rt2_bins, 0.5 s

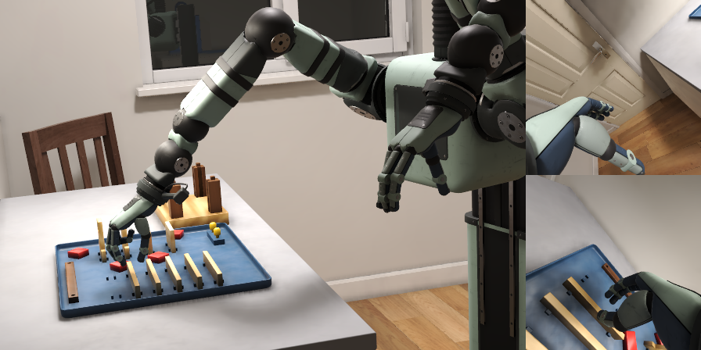R 601 -274 60, 0 1 -100, 96 -27 0, 20, tips 13 23 104, 20 56 105, 5 56 105, -8 34 56. L 437 353 266, 0 0 -100, -100 0 0, 81, tips 13 10 103, 18 -89 104, 3 -89 105, -11 -90 102. Base. Camera 1144 1218 554, -48 -85 -22, -86 50 -7

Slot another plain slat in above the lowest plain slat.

0 128 127 127 128 128 128 191 128 128 128 128 128 128 128 128 128 128 128 128 128 128 128 128 128 128 0 128 128 128 128 128 128 128 128 128 128 128 128 128 128 128
